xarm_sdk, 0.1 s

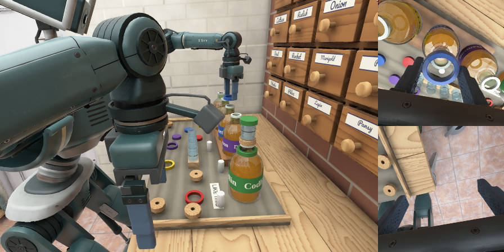R 310 -318 234, 0 0 -100, 0 -100 0, 110. L 533 265 238, 1 1 -100, 27 -96 0, 55. Base. Camera 371 -546 443, -2 93 -38, 100 0 -5
right.set_servo_cartesian([309.7, -318.1, 233.5, -180.0, 0.0, 0.0])
right.set_gripper_position(850)
left.set_servo_cartesian([533.1, 265.4, 237.6, -179.8, -0.4, 15.4])
left.set_gripper_position(424)
base.move(0.0, 0.0, 0.0)

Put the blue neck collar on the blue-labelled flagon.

right.set_servo_cartesian([309.8, -318.1, 233.5, -180.0, 0.0, 0.0])
left.set_servo_cartesian([532.0, 263.5, 219.6, -179.9, -0.4, 15.6])
left.set_gripper_position(389)
base.move(-0.1, 0.0, 0.0)
